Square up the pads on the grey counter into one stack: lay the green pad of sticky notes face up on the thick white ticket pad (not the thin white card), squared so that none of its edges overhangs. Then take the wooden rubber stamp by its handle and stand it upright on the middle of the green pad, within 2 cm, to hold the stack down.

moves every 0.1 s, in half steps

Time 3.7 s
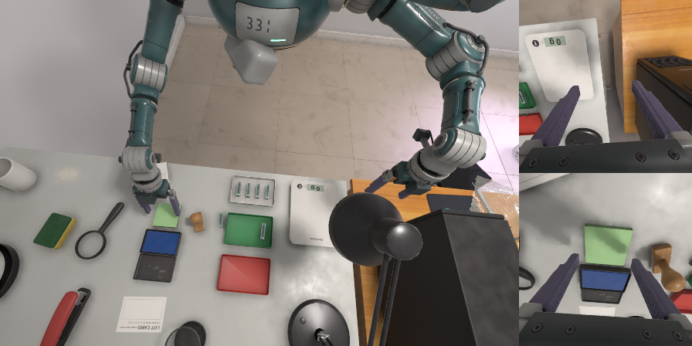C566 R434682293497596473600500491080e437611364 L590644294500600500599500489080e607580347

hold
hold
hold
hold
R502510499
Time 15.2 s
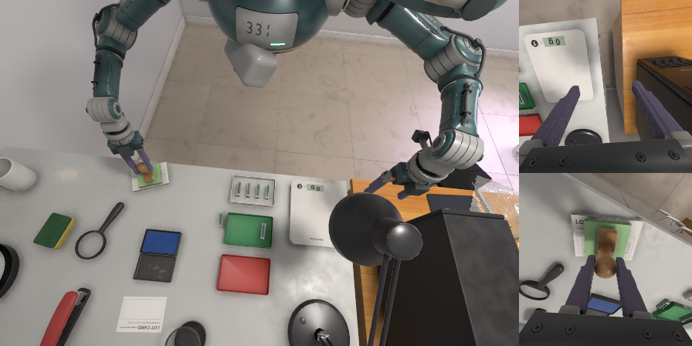C566 R415677327507597475597500526030e414604395 L590645294500600500599500489080e607582347

hold
R500502500500500500516
hold
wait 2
R500500500
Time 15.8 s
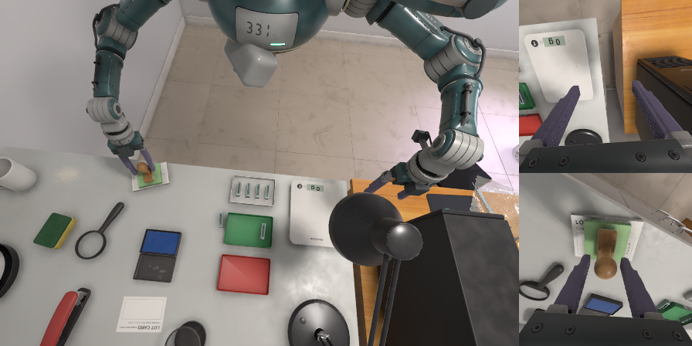C566 R415677327507597476597500526046e414604395 L590645294500600500599500489080e607582347

hold
R499486503500500500534
R496464508
R496438512
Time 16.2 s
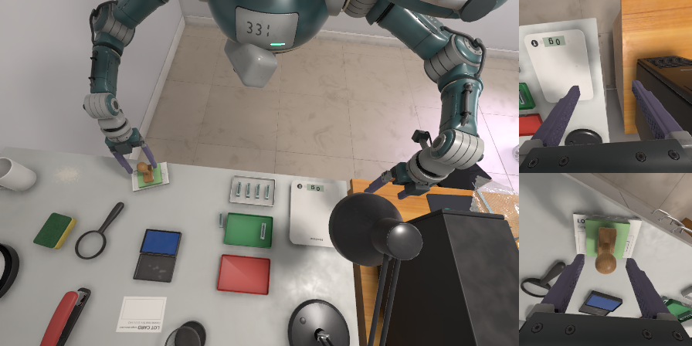C566 R415675327507597475597500525064e412602396 L590645294500600500599500489080e607582347

R497418514
R497412510
R499414504
R501426502
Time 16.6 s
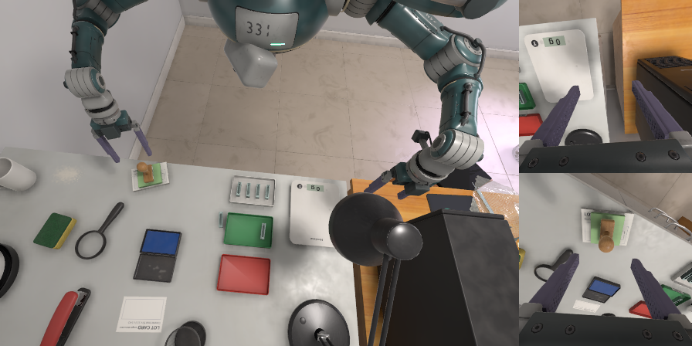C566 R415658329507597475597500525080e407592399 L590645294500600500599500489080e607582347

R500438500
R500456500
R500476500
hold
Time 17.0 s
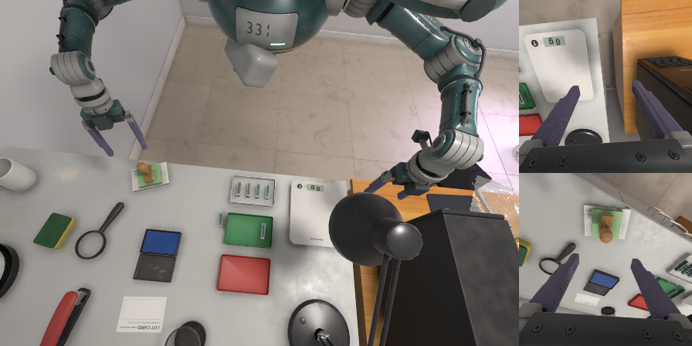C566 R415649329507597476597500526080e405587399 L590645294500600500599500489080e607582347

R500500500
hold
hold
hold
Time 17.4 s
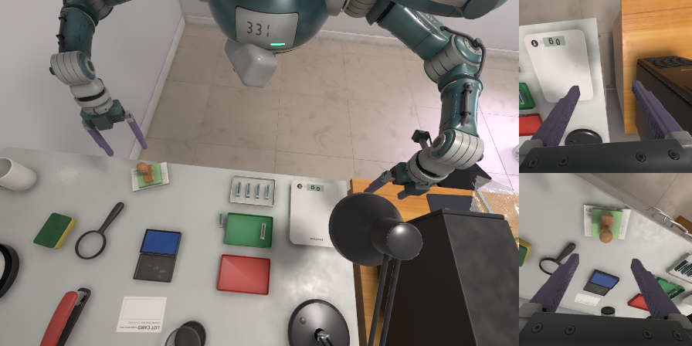C566 R415649329507597476597499526080e405587399 L590645294500600500599500489080e607582347

hold
hold
hold
hold
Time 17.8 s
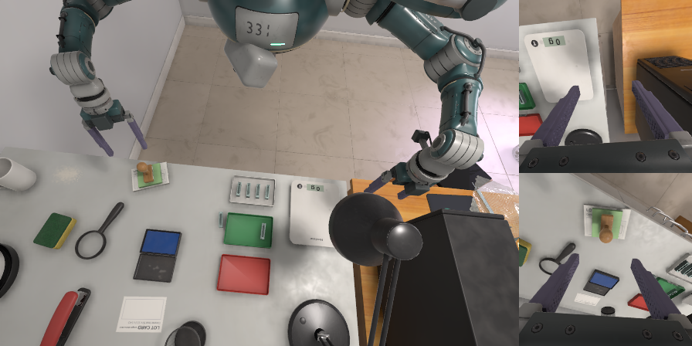C566 R415649329507597476597499526080e405587399 L590645294500600500599500489080e607582347

done
